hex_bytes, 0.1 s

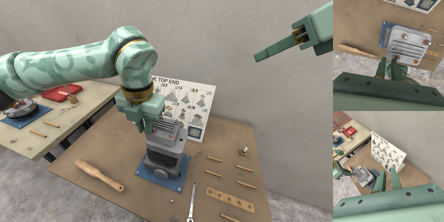R 232 95 312, -40 70 59, 82 -2 57, 15. L -63 284 240, 0 100 1, 94 0 -33, 15. Base. Head 0 41. Camera 567, 0 66 75, 100 0 0

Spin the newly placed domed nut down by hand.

800800800800800800DCB84C804803800800800DCB7FE800803800800
